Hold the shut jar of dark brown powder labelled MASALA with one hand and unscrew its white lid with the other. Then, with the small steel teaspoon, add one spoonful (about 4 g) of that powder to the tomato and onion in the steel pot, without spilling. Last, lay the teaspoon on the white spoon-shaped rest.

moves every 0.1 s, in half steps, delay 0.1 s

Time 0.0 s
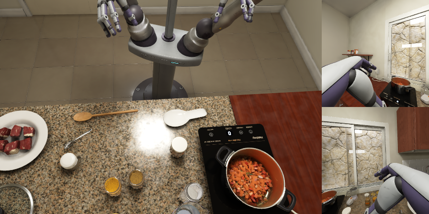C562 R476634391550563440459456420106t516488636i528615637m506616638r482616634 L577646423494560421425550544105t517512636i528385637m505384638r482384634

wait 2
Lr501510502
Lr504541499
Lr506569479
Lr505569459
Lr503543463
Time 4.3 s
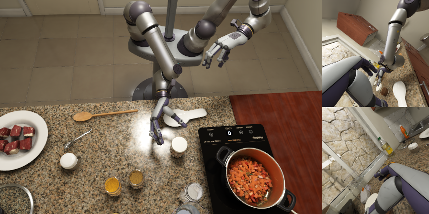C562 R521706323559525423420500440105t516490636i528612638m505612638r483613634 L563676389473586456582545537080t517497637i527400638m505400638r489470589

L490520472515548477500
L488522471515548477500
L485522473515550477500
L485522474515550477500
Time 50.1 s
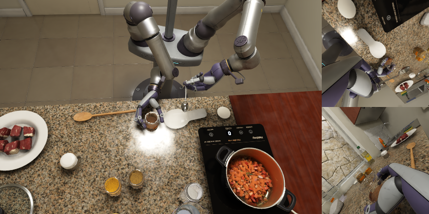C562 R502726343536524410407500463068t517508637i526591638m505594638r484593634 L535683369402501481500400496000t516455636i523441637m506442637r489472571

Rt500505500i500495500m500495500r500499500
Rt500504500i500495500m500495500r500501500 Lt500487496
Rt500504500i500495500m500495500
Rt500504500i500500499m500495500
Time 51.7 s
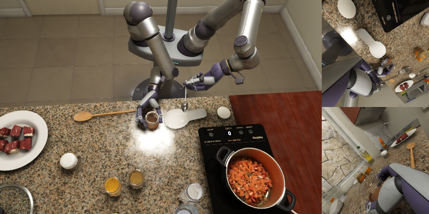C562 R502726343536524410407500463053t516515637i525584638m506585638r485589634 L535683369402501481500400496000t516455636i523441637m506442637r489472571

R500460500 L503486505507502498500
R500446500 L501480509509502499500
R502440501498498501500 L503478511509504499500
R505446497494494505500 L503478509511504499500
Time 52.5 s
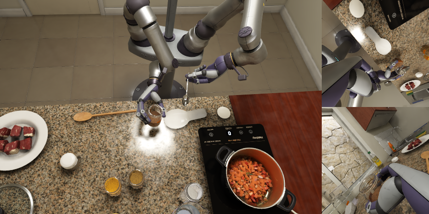C562 R505709342544519412412487454053t516515637i525584638m505585638r485589634 L537675373401506486496401483000t516455636i523441637m506442637r489472571

R521480492480480519500 L501478509511504499500
R521480492478478518500 L503478509511504499500
R519482491478478518500 L503478509509504499500
R521482492478480518500 L503478509509504497500
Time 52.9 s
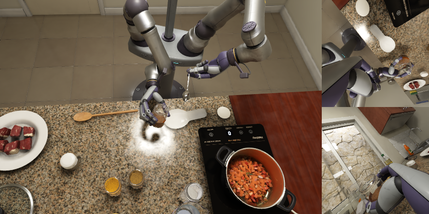C562 R510704340555512418424468444053t516515637i525583638m506585638r485589634 L537670375401508489495403475000t516455636i523441637m506442637r489472571

R519480491478480518500 L501478511511504497500
R520480489478478518500 L501480511511504499500
R520480489478478516500 L503480509509504499500
R521480492480480517500 L504482507509504499500
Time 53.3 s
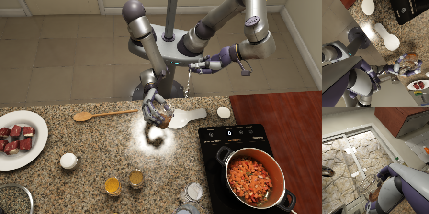C562 R515700338567508426439448440053t516515637i525583638m505585638r485589634 L538666377401511493492406468000t516455636i523441637m506442637r489472571

R521480492480480519500 L501486504509502499500
R522480490478478518500 L499492498506502500500
R520480489478480518500 L498498493
R522480490478480518500 L499502489502500501500
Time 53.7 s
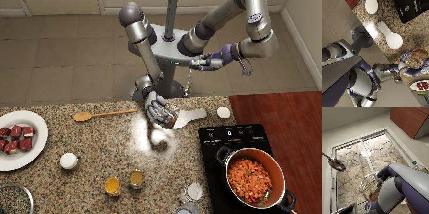C562 R521696337577507436457432441053t516514637i525583638m505585638r485589634 L538663378401512495490407463000t516455636i523441637m505442637r489472571

R522478490478478518500 L497502489502500499500
R520478489480478519500 L497504489502500499500
R519478491480480517500 L497502491
R519482491481482515500 L499504491502500501500
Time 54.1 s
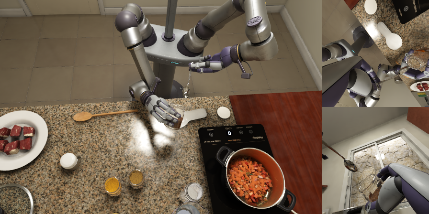C562 R525692335584508447475419447053t516514637i525583638m506585638r485589634 L538663376401513495490408462000t516455636i523441637m505442637r489472571

R512486493486486512500 L498504493
R507490496491490508500 L499502496
hold
R502500501498500501500 L501500498
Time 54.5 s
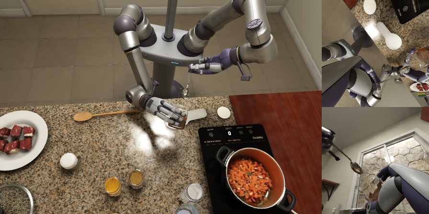C562 R529689334589511456488412454053t517514637i525583638m506585638r485589634 L537664374401513495490408461000t516455636i523441637m505442637r489472571

hold
R500498500500500500500
hold
hold
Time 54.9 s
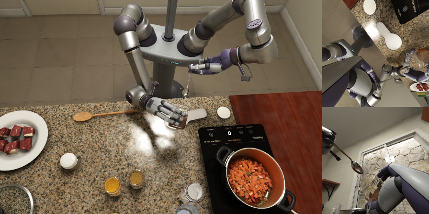C562 R529689334589511455488412455053t517514637i525583638m506585638r485589634 L537664374401513495490408461000t516455636i523441637m505442637r489472571

R500500500
L499502498
L498504493502500499500
L496510486
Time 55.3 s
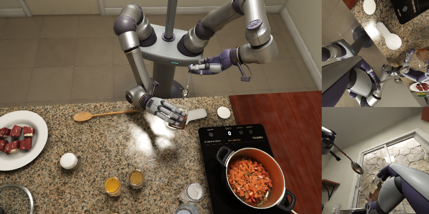C562 R529689334589511455488412455053t517514637i525583638m506585638r485589634 L537664374401513495490408461000t516455636i523441637m506442637r489472571

L492518477502500499500
L490524472504500499500
L489526467506500500500
L489526467504500499500
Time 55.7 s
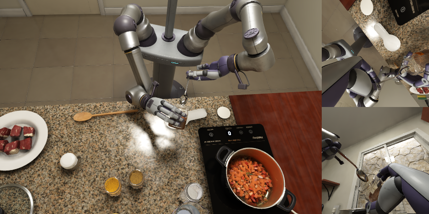C562 R529689334589511455488412455053t517514637i525583638m505585638r485589634 L535668368401514496489410458000t516455636i523441637m506442637r489472571

L489524467504500499500
L490522472
L493520475
L496516480500498500500t501487495i499509497m500504498
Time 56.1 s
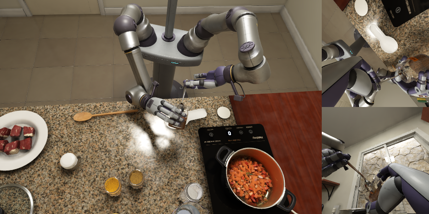C562 R529689334589511455488412455053t517514637i525583638m506585638r485589634 L533674362401515497488411456000t516455636i523441637m505442637r489472571

L497516482
L496514484
L495516484
L496514486498500501500
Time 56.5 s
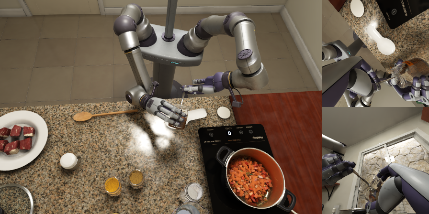C562 R529689334589511455488412455053t517514637i525583638m505585638r485589634 L532677358401515496489411455000t517454636i523441638m505442637r489472571

L496514486496500501500
L499512491491500501500
L499514496487500502500
L502512501482500505500
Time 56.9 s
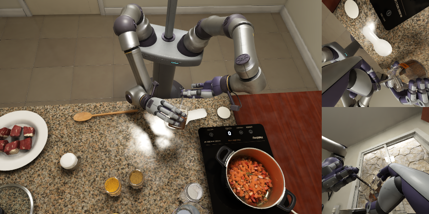C562 R529689334589511455488412455053t517514637i525583638m505585638r485589634 L532680355401513495490409460000t517454636i523441637m506441637r489472571

L499514502480500504500
L501512504478498504500
L501512504480498504500
L502510507482500505500
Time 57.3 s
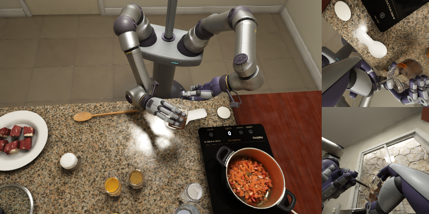C562 R529689334589511455488412455053t517514637i525583638m505585638r485589634 L532683356401509493493404474000t517454636i523441638m505441637r489472571

L502508507484500505500
L505502512486500504500t499492497i499507497m500502499
L505498516489500501500
L504494520491500501500
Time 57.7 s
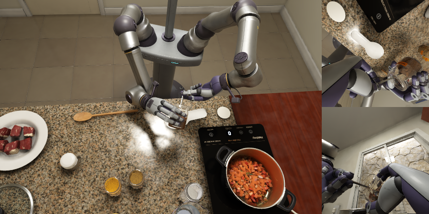C562 R529689334589511455488412455053t517514637i525583638m505585638r485589634 L532684358400505493496401485000t516455636i523441638m505441637r489472571

L504494520493500502500
L506494523494500500500
L506492523494500500500
L507490525493500502500
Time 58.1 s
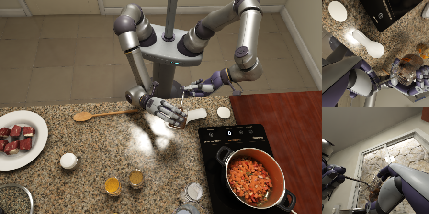C562 R529689334589511455488412455053t517514637i525583638m505585638r485589634 L533683363400503493497400491000t516455636i523441637m505441637r489472571

L507492525493500502500
L506490527493500502500
L506490527493500502500
L508490528491500501500
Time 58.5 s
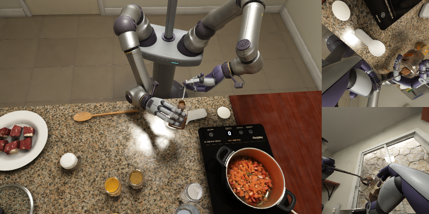C562 R529689334589511455488412455053t517514637i525583638m505585638r485589634 L535681368400501492499400496000t516455636i523441637m505441637r489472571

L506492527489500501500
L507496525487500502500
L506500523482500505500
L505500518482500505500
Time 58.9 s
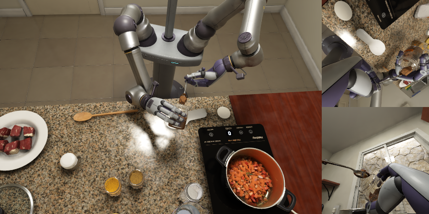C562 R529689334589511455488412455053t517514637i525583638m506585638r485589634 L536679374400498492501400506000t516455636i523441637m506441637r489472571

L504500514489500503500
L502500507494500500500
L501500502
hold
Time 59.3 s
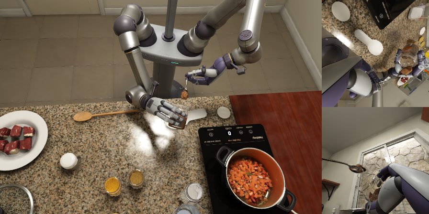C562 R529689334589511455488412455053t517514637i525583638m505585638r485589634 L537679377400496492503401514000t516455636i523441637m505441637r489472571

hold
hold
hold
hold
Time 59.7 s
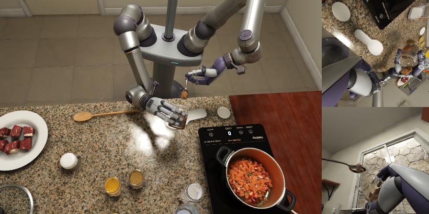C562 R529689334589511455488412455053t517514637i525583638m506585638r485589634 L537679377400496492503401514000t516455636i523441637m505441637r489472571

R494500498505502497500
R486502498510502495500
R473504498519504491500 L500498500499500502500
R463508497527506487500 L500492500
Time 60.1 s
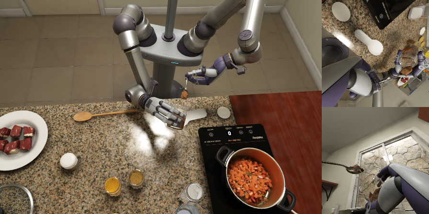C562 R527689334589511455485415450053t517514637i525583638m505585638r485589634 L537679377400496492503401514000t516455636i523441637m506441637r489472571

R459506498530506484500 L503486497498498501500
R457508497532506485500 L505480489496496501500
R457508497534506485500 L513480479496490501500
R461510497534508485500 L522482469496484501500
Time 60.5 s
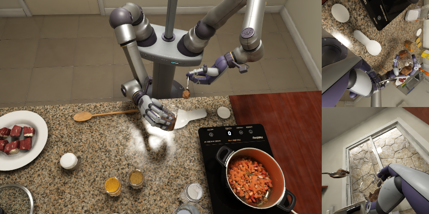C562 R517691333588512453473431432053t517514637i525583638m506585638r485589634 L538676375401495490503401516000t516455636i523441637m506441637r489472571

R479512494532514485500 L530488457498478499500
R499516489531520482500 L535494448500474500500
R515520486531526482500 L538498445500472500500
R524520484530530484500 L538498443500472500500t500491497
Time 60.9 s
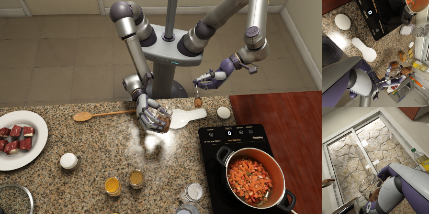C562 R514694331583512446456454423053t517514637i525583638m505585638r485589634 L545674364404495473501402517000t516455636i523441637m505441637r489472571

R530522484530532484500 L538498443500472500500t501490496i499508497m500503499
R532524485532532485500 L539502441500472500500t500491497i499507497
R530522484532530485500 L536502442500472500500t500490496
R531522482530530484500 L536506442500474500500t500491497
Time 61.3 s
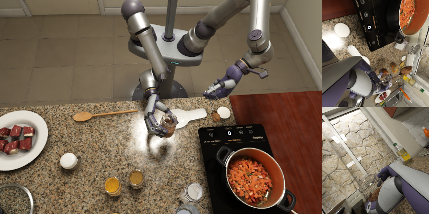C562 R519700327571517431435478428053t516514637i525583638m505585638r485589634 L554674350411495454497402517000t516455636i523441637m506441638r489472571

R533530481527526485500 L534512443500476500500t500490496
R535542475522522488500 L534516443500478500500t500491497
R534558464515514492500 L534518443500478500500t500490496
R533570460 L533520445500478500500t500491498
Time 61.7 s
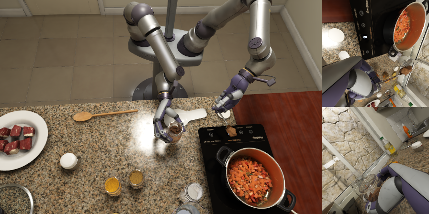C562 R526708321559523423421498439053t516514637i525583638m505585638r485589634 L562676337420495440494402516000t516455636i523441637m506441638r489472571

R526568464502502499500 L531520445500480500500t500490496
R518560474 L534520443500480500500t500491497
R509546484 L532518443500478500500
R507534492 L532518443500478500500t501489496i499508497m500504498
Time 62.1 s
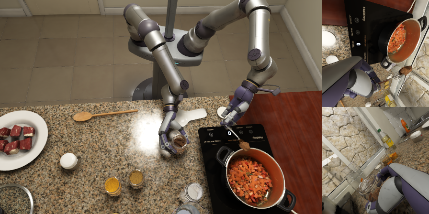C562 R531722314559524423420500440053t516514637i525583638m506585638r485589634 L569680324431495428492401515000t516455636i523441637m505441638r489472571

R503522497 L531520445501480498500t501487496i499509497m500505498
R501514498 L531520447499480498500t501487495
R500506500 L526514456498482499500
Rt502513499i500493499m500496499r499499500 L522512463500486500500
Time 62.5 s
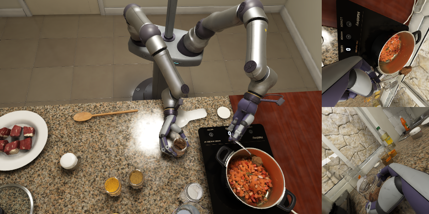C562 R531726313559524423420500440053t516514637i525583638m505585638r485589634 L576684312442495419489402514000t517455636i523441638m505442638r489472571

Rt501504500i500498500m500499500 L514508475500490500500
Rt500499500i500501500m500501500r500501500 L507506485
Rt500499500i500501500m500501500r500502500 L504502495t500490496i499508496m500503498
Rt500499500i500502500m500502500r500503500 Lt500492497i499507497
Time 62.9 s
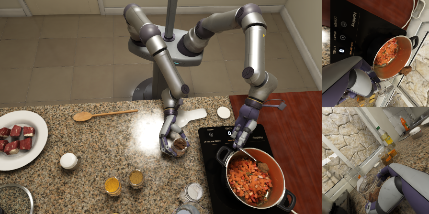C562 R531727314559524423420500440056t517513637i526585638m506586638r485589634 L579686307447495416489402513000t517455636i523441638m506442638r489472571

Rt500498500i500502500m500503500r500503500 L500498500500498500500
Rt500495500i501507500m500506500r499506500 Lm500502499
Rt500490500i501512500m500511500r499510500
Rt500487500i501516500m500514500r499514500
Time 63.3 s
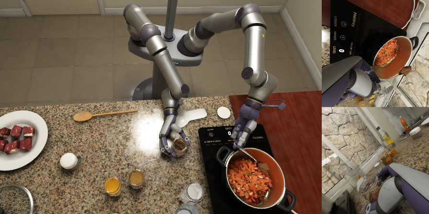C562 R531726314559524423420500440064t516509637i526590638m506591638r484594634 L580686306447495415489402513000t516455636i523441637m505442637r489472571

Rt500491500r499509500
Rr500503500
hold
Rt500499500i500502500m500502500r500501500
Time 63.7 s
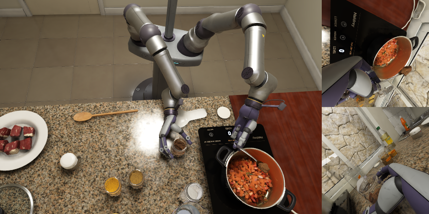C562 R531726314559524423420500440088t516499637i527603638m505603638r483605634 L580686306447495415489402513000t516455636i523441637m505442637r489472571

Rm500503500 L498498499500498506500
Rm500502500 L494492498502496520500
R498498501 L489484495504490535500
R494496506t500499500i500501500m500501500r500501500 L488476492504484547500
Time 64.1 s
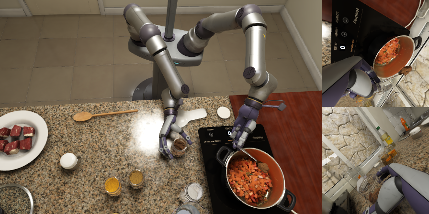C562 R531726314559524423420500440091t516498637i527605638m506606638r483606634 L579684306450491414498401512000t516455636i523441637m505442637r489472571

R489492515t500498500i500502500m500502500r500502500 L488470490505482560500
R482486524 L491464487506478571500t500490497m500503499
R476476532 L496464486507478573500t500489496i499508497m500504498
R469460539 L504462487507478573500t500491497i499507497m500503498
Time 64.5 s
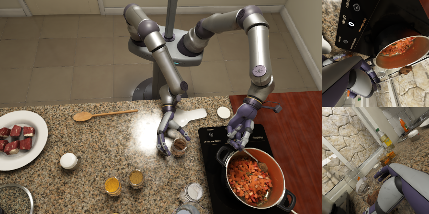C562 R528724318559524423420500440095t516496637i528607638m506607638r483607634 L577677303473476407543410511000t516455636i523441637m506442638r489472571

R467444546 L513462485508478576500t500489496i499508497m500504498
R461434553 L519464485508478578500t500488496i499509497
R455434553 L523470486506476575500t501487496m500505498
R448436553 L531472487506476575500i499509496
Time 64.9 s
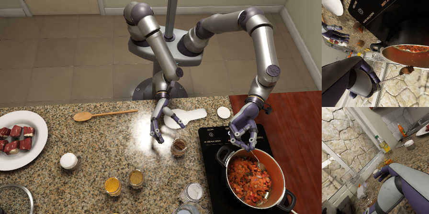C562 R522713327558524423420500440095t516496637i528607638m505607638r483607634 L581670300500475403579441516000t516455636i523442637m505442637r489472571

R436450552 L535478488506478575500t501487495
R424466552 L541484488506478575500
R415476552 L536488490505480566500
R416478550 L529494494504486547500
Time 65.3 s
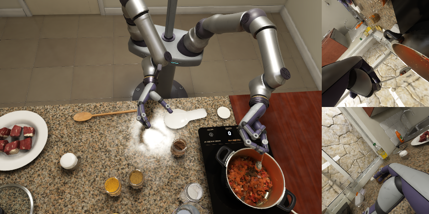C562 R505702340559524423420500440095t516496637i528607638m506607638r483607634 L591666297531492405595497532000t516455636i523442637m506442638r489472571

R416480550 L516498496502492528500
R413480551 L509498499
R416480548
R419482546
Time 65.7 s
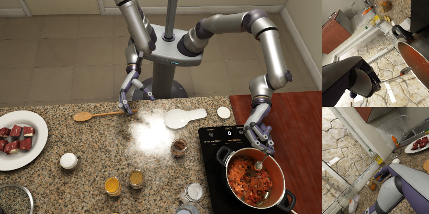C562 R487697351559524423420500440095t516496637i528607638m506607638r483607634 L595666297537500407592514537000t516455636i523442637m506442638r489472571

R441488534 L498500499500500500500
R474494515
hold
hold
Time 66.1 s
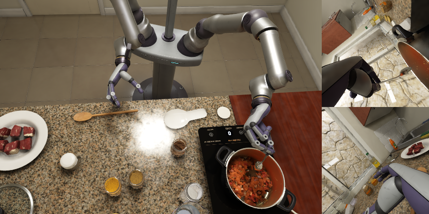C562 R477695357559524423420500440095t516496637i528607638m506607638r483608634 L594665297537500407592514537000t516455636i523442637m506442638r489472571

hold
hold
hold
hold
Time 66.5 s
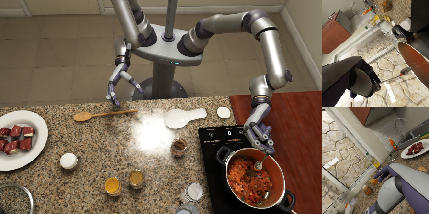C562 R477695357559524423420500440095t516496637i528607638m506607638r483608634 L594665297537500407592514537000t516455636i523442637m506442638r489472571

R498500499 L499500502
R489498507 L497498510499502491500
R479494513 L495496517498506479500
R484496510 L490494526496510465500
